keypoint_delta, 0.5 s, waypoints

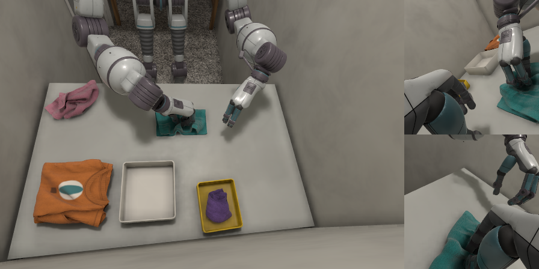R 15 796 431, 2 100 0, 99 -2 12, 4, tips 20 43 153, 28 66 154, 6 67 154. L 211 723 425, -12 97 -21, 48 24 85, 44, tips 21 -26 153, 30 -90 154, 6 -90 154. Base. Camera 822, 12 90 42, 99 -13 0

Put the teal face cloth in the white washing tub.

R495370487513501490504500488t505529489i501482492m501490495 L500500499498500497502502505t500500500i500500500m500499500
